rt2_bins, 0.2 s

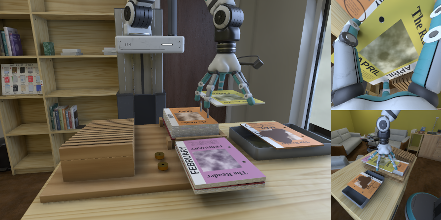R 542 277 149, 0 -1 -100, 4 -100 1, 158, tips 0 -89 147, 114 -37 128, 50 71 147, -50 71 147, -111 -36 131. Base. Camera 1215 17 303, -96 10 -26, 10 99 -1

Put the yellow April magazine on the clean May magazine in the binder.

0 115 91 129 129 128 128 23 128 128 128 128 128 128 128 128 128 126 128 128 128 128 128 128 128 128
